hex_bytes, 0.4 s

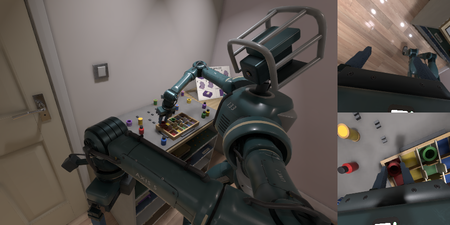R 7 576 861, -15 96 22, 82 0 58, 34. L -95 404 228, 0 100 0, 28 0 96, 110. Base. Camera 650, 4 51 86, 100 -8 0

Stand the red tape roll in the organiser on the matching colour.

7CA7FD8B780281A802FFF800800800800800800000800800800
